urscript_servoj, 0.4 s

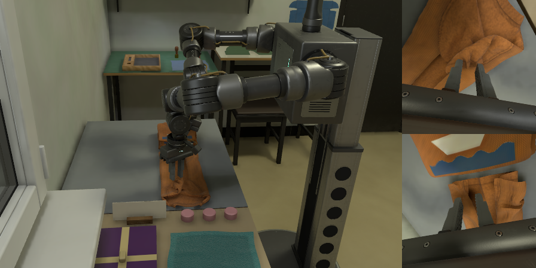R joints 91 11 -117 111 -66 -30 94, 503 -96 73, 37 3 -93, -93 -6 -38, 23. L joints 88 18 -111 97 -68 -6 115, 506 144 57, 2 0 -100, 80 60 2, 24. Torso joints 729. Base. Camera 496 1294 770, -6 -90 -43, -100 5 3
servoj([1.5842, 0.2000, -2.0346, 1.9361, -1.1576, -0.5315, 1.6464]) # right
rq_move(201) # right
servoj([1.5367, 0.3153, -1.9419, 1.6872, -1.1954, -0.0976, 2.0012]) # left
rq_move(200) # left
set_torso([0.729])
set_base([0.000, 0.000, 0.0000])

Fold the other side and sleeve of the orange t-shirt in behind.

servoj([1.5251, 0.3094, -1.9375, 1.6549, -1.1956, -0.0777, 2.0130]) # left
set_base([0.000, 0.000, -0.0005])
